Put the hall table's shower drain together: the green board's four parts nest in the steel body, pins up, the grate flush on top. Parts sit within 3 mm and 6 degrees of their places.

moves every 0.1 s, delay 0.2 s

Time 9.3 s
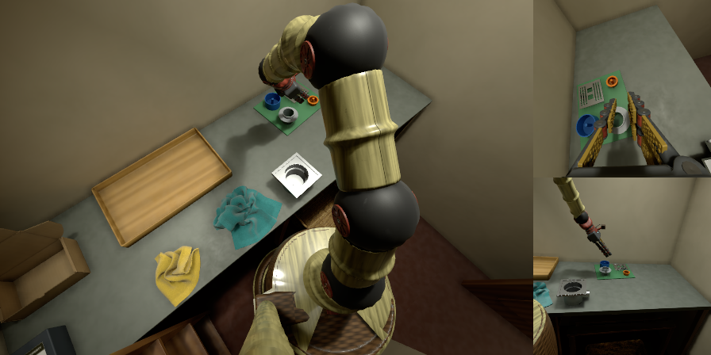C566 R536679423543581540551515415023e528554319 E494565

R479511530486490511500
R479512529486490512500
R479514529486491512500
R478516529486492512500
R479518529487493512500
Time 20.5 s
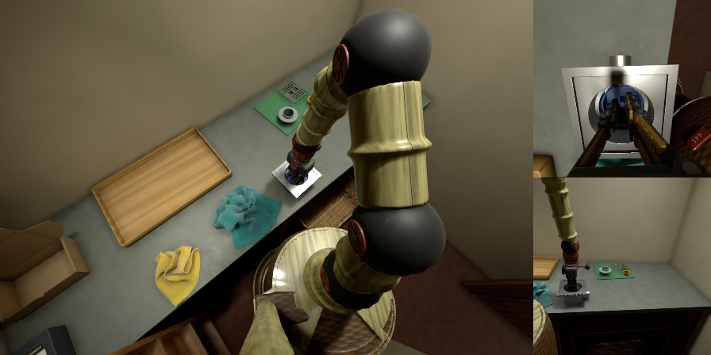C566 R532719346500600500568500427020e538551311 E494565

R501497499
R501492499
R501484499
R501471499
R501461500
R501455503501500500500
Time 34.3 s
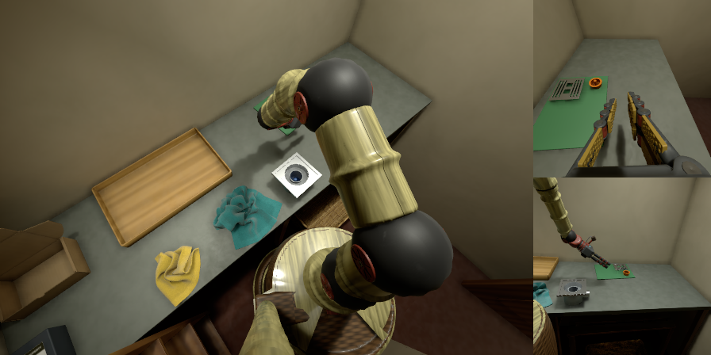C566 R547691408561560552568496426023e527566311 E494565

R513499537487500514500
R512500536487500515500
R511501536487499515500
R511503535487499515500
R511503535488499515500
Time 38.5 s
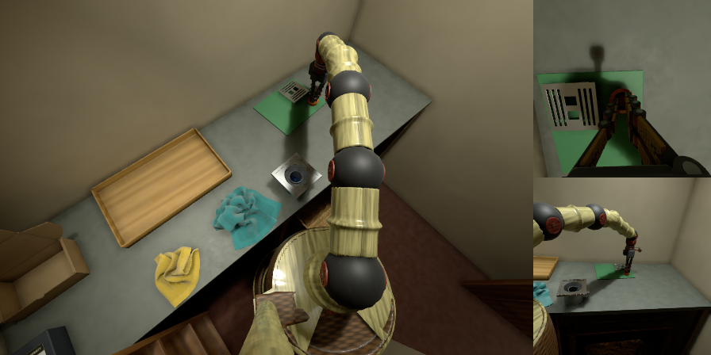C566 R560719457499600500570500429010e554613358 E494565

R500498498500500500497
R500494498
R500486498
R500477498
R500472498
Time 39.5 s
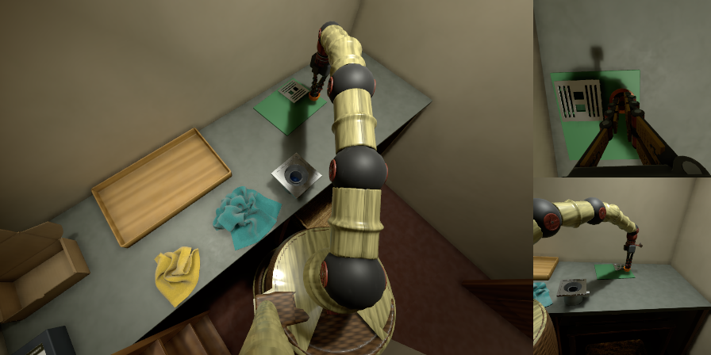C566 R560709458499600500570500429009e554607357 E494565

hold
hold
R497496489
R495494479
R491489465
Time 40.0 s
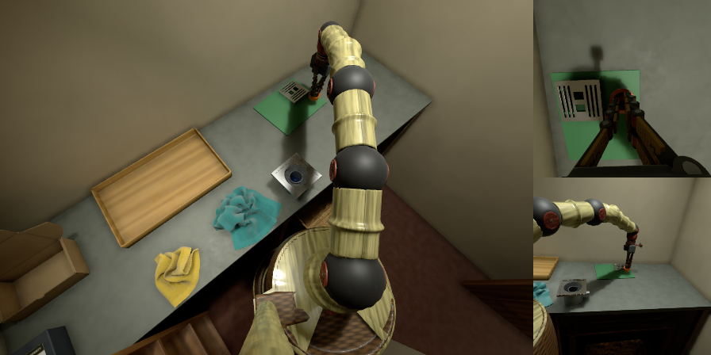C566 R560709457499600500570500429009e554608356 E494565

R489486455
R486485448
R486486446
R486487446
R487486445499501500500
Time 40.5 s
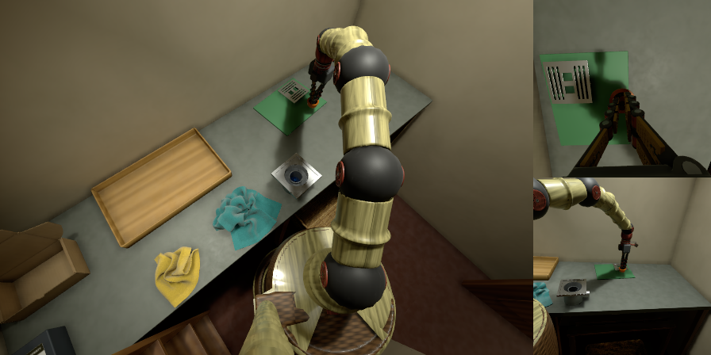C566 R555704438499600501570501429009e551581343 E494565

R486486445
R486485444
R486486445
R487486445499501501500
R487486445
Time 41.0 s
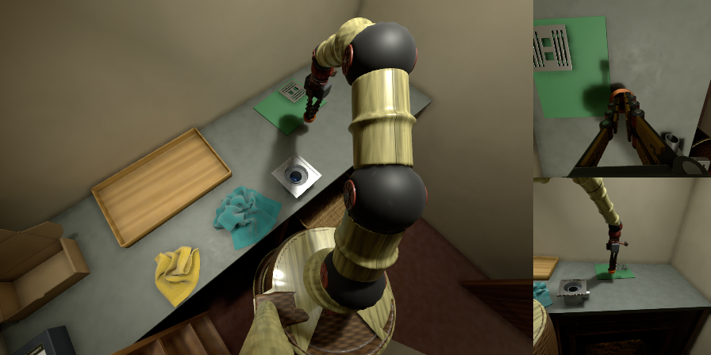C566 R549699414500600501570501428009e548565329 E494565

R486486445
R486487445499501500500
R486489445
R486493444
R487496444
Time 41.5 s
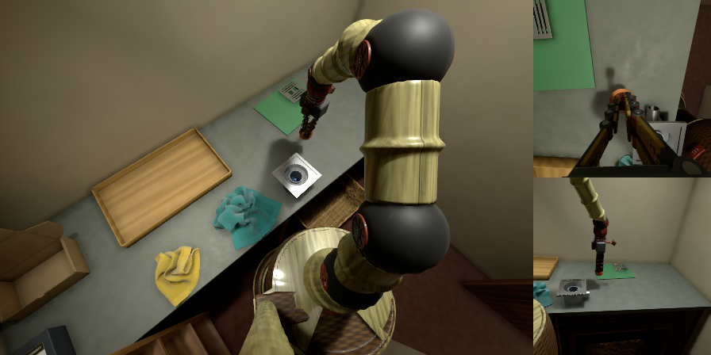C566 R542693387499600501569502428009e545550310 E494565

R487500444
R487502446
R488506453499501500500
R491509462
R494513472
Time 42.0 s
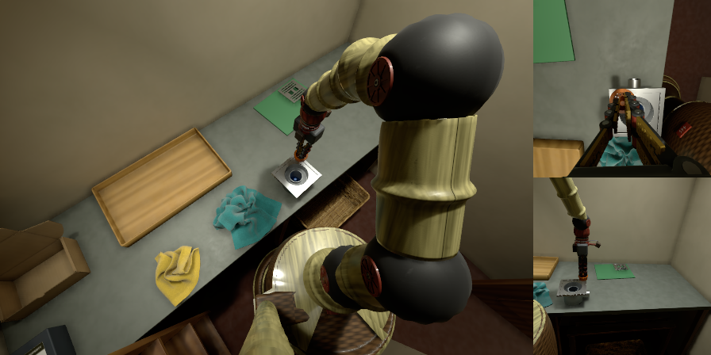C566 R535692360500600501568501427009e543542293 E494565

R496517479499500501500
R498516488
R500513493
R500506498
R501502499
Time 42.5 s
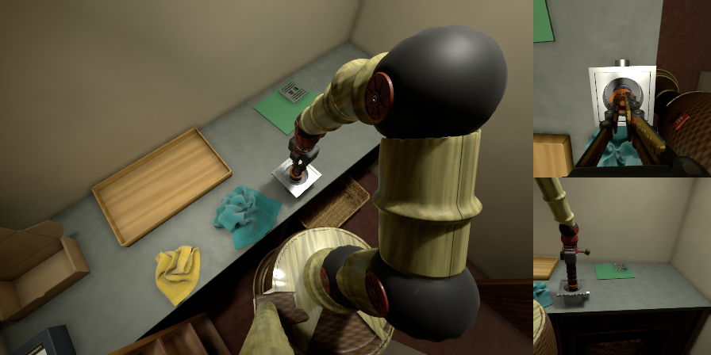C566 R531700347500600501568501427009e541543291 E494565

hold
hold
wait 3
R502499500
hold
hold
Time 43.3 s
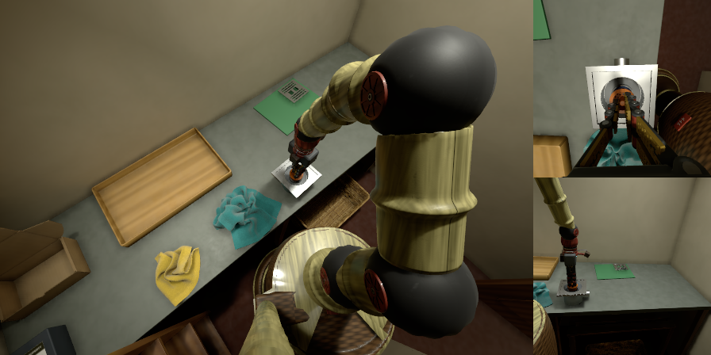C566 R531701347499600500568501427009e541543291 E494565

hold
R501498500
R502499501
R502500501
R502502500
R501502499
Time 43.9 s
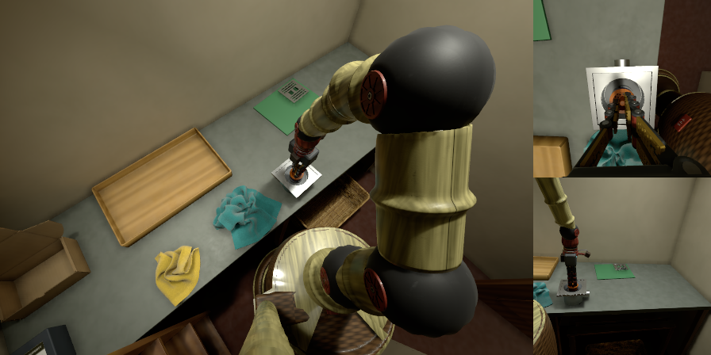C566 R532702347499600500568501427009e541544292 E494565

R501502499
R501502499
R501504499
R501499499
hold
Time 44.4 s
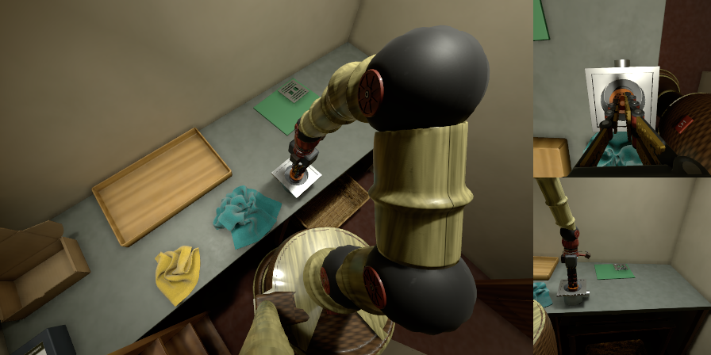C566 R532703348499600501568501427009e541544293 E494565

R501497500
hold
R501498499
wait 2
R501495499
R501490499
R501489499
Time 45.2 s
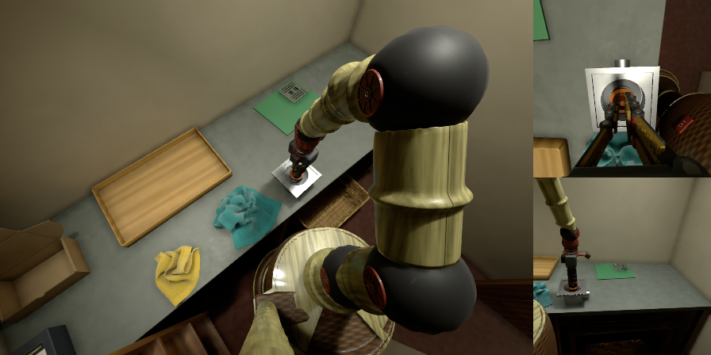C566 R532703348499600500568501427009e541544293 E494565

hold
hold
hold
R501499500499500500500
R502501500496500502500
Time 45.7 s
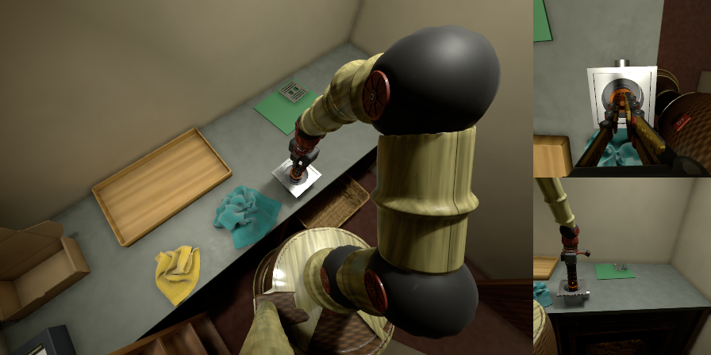C566 R532700348499600500568501427009e541543291 E494565

R502503501494500503500
R502504501494500503500
R501504500
R501503499
R501502498
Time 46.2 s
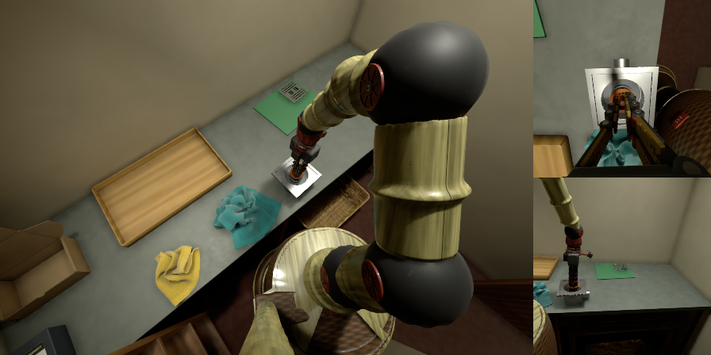C566 R532702348497600494568498427009e542545295 E494565

R501502499
R501504499
R501505499
R501505498
R501504498
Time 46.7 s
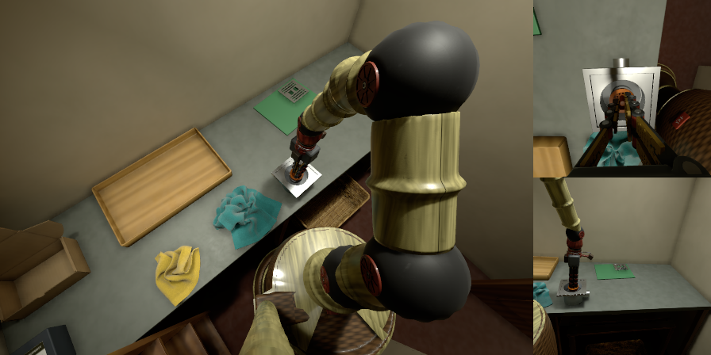C566 R532704348496600493568497427009e542546298 E494565

R501504497
R501504498
hold
hold
hold
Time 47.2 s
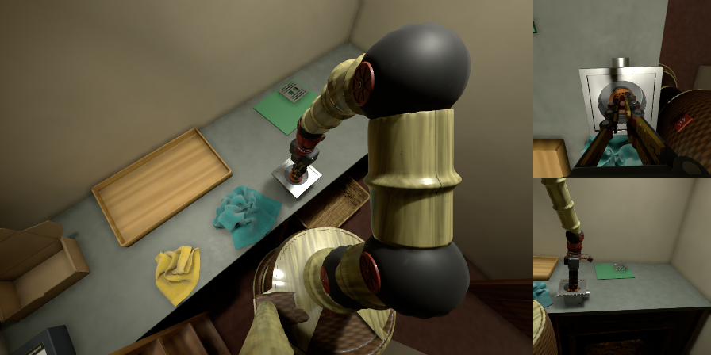C566 R532707347496600493568497427009e541548299 E494565

R501499499500500500512
hold
hold
hold
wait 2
R501495499
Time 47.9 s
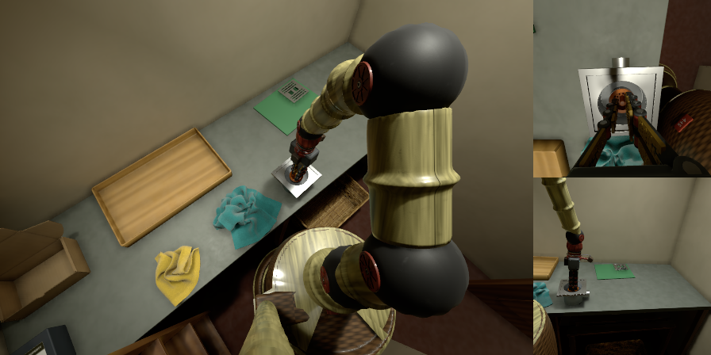C566 R532707347496600493568497427018e541548300 E494565

R501489499
R501480503501500499533
R502471510502500498500
R502468522505500496500
R503475534509500492500
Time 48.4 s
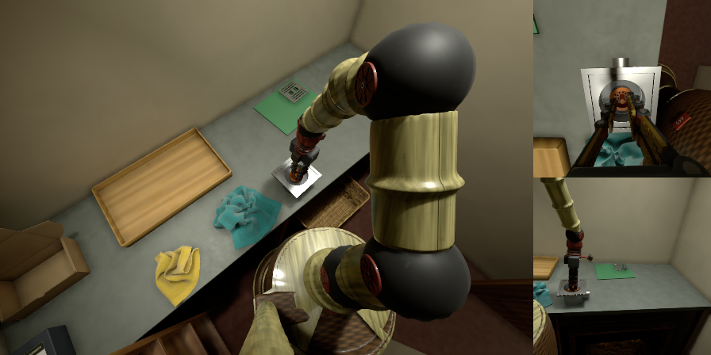C566 R532704347497600493568497427021e542546297 E494565

R504484541513500488500
R504490544515500486500
R503493543515499486500
R503494541515499486500
R504495540516500485500
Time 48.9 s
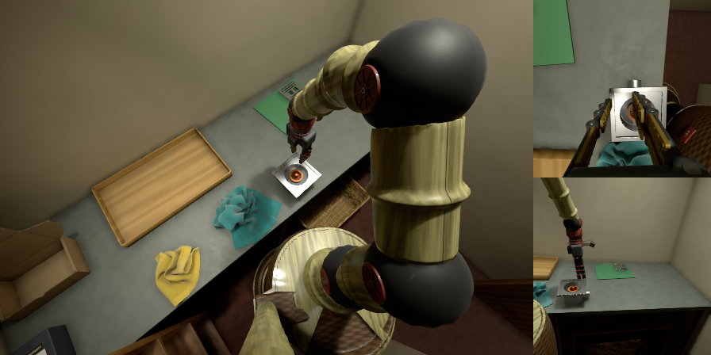C566 R534694364512599509568499426046e539543293 E494565

R504496540516500485500
R504497540516500485500
R504498540516499485500
R504498539516499484500
R504498538516500484500
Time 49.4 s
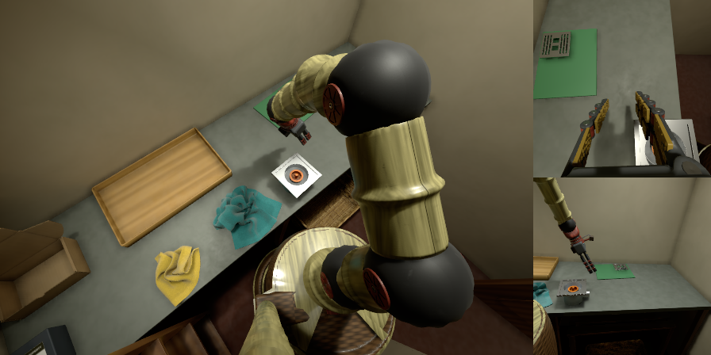C566 R536692385536588533568500427054e532552297 E494565

R504498539515500485500
R504498541515500485500
R504499545511499488500
R504500548
R506499550498500502500
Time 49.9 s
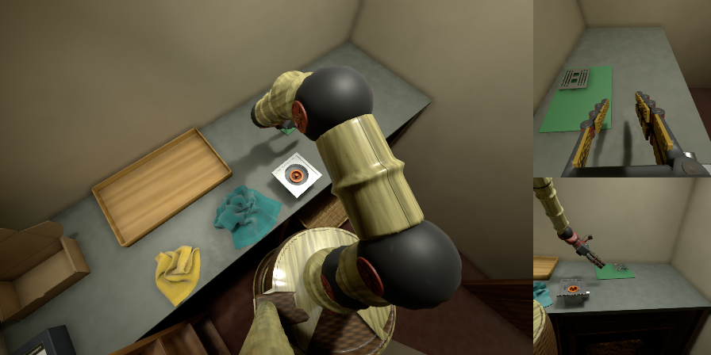C566 R537691405556565552568500427054e525566306 E494565

R506500549492500509500
R505500548488500513500
R504501546486499515500
R503503545486499516500
R504506543486499516500
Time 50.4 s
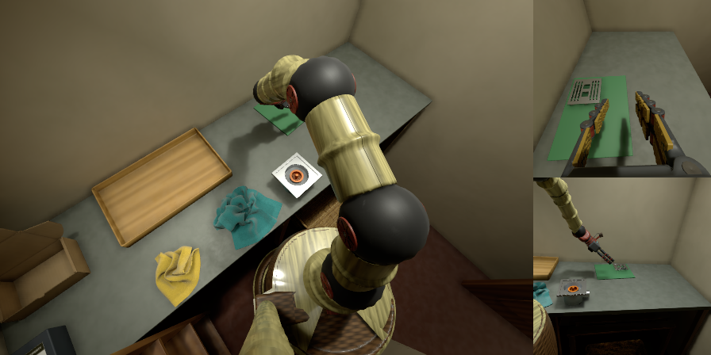C566 R539692429553570548568498427054e526573321 E494565

R504509542486499515500
R503512540486499515500
R502515536487499515500
R503518529488499515500
R503519524489499514500
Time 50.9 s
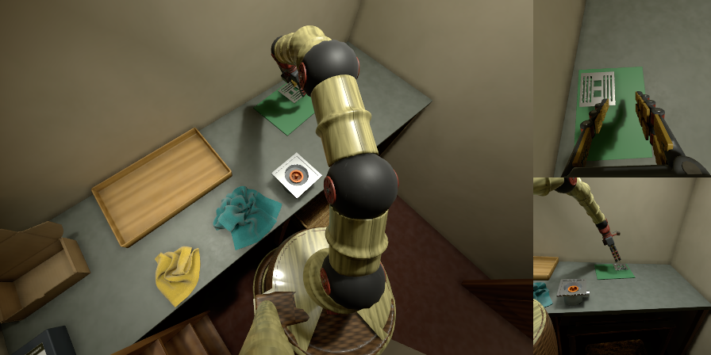C566 R540696451532591527569498427054e533582341 E494565

R502521518491499512500
R501523513493500509500
R501524509494500508500
R501523505495500507500
R501522502
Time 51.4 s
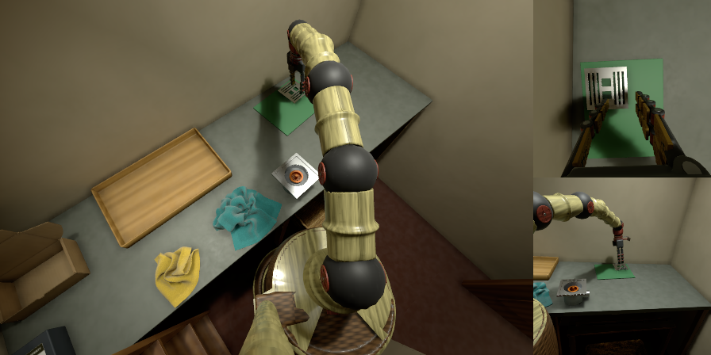C566 R540707463511599510569499428054e540606355 E494565

R501517499499500502500
hold
hold
hold
hold
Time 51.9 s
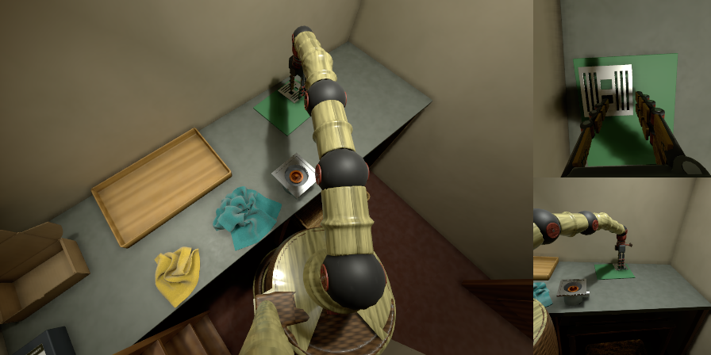C566 R540717465504600504569500428054e542622359 E494565

hold
hold
R500498496
R500498495
hold
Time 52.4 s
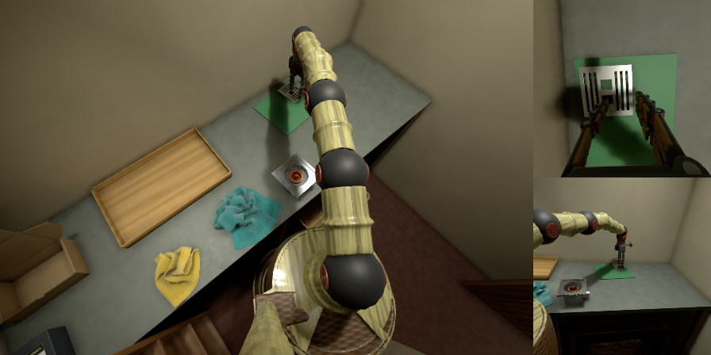C566 R540717466504600504569500428054e542621360 E494565

hold
hold
R502503497
R502508497500499500500
R502511497
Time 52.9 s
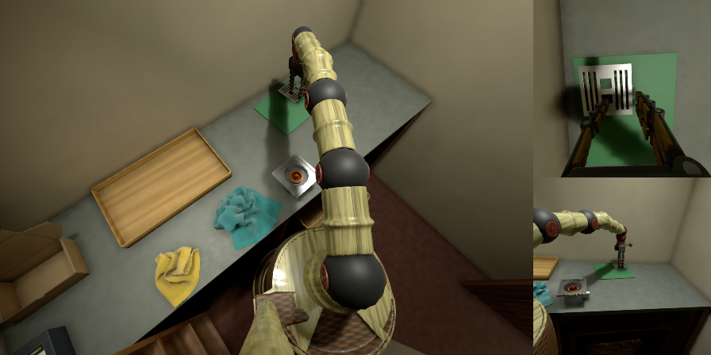C566 R540717465504600504569500428054e542620359 E494565

R501510498
R501508497
R501505497
R501502497
hold
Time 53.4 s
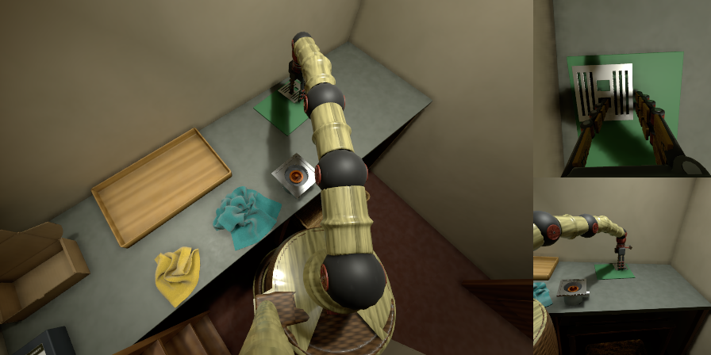C566 R540722465504600504570500429054e542625360 E494565

Re499519500
hold
hold
hold
hold
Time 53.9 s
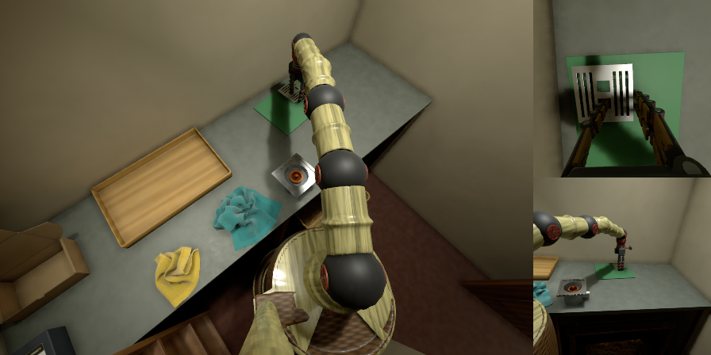C566 R540723465504600504570500429054e542626360 E494565

R500498496500500500483
hold
hold
R501498497
hold
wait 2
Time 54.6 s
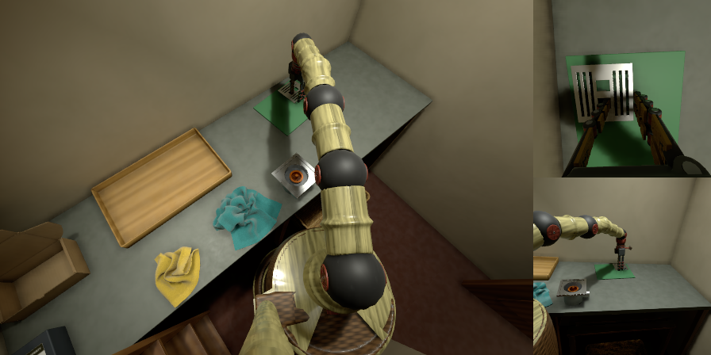C566 R540723465504600504570500429046e542626360 E494565

hold
R501497497
R501490497
R501481497
R501472497
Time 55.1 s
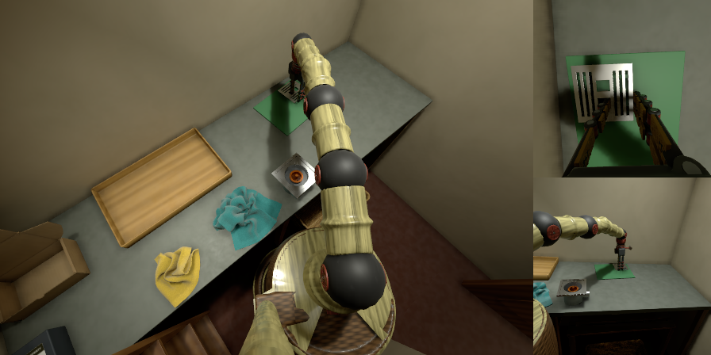C566 R540723465504600504570500429045e542626360 E494565

R500469497
R500477497
hold
hold
hold
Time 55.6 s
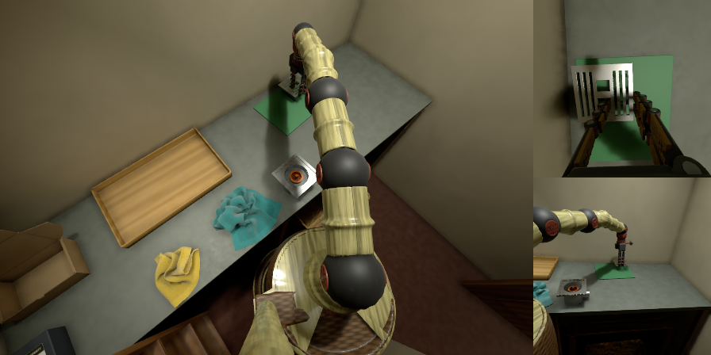C566 R540713465504600504570500429045e542619359 E494565

hold
R501494488
R500492477
R499488463
R498485455501500500500
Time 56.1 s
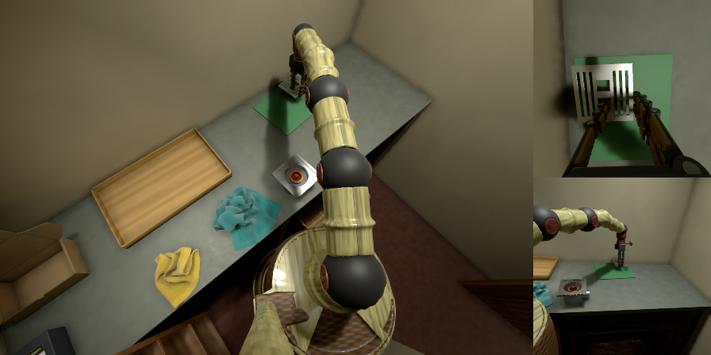C566 R540714462504600504570500429045e542617358 E494565

R498485448
R497485445500501500500
R497486444
R497486443
R498485443
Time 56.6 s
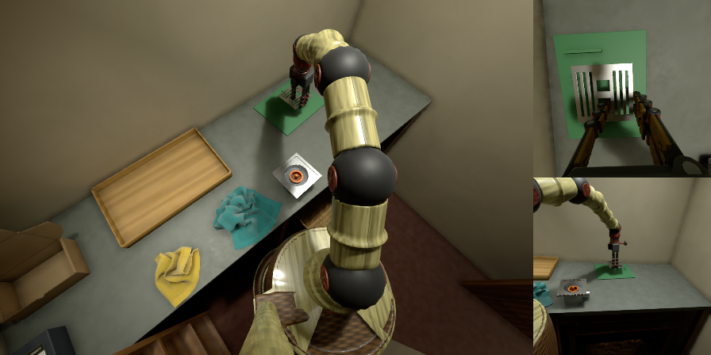C566 R539708440505600506569501428045e542588346 E494565

R497485443499501501500
R497485443
R498486443
R498485443
R498486444
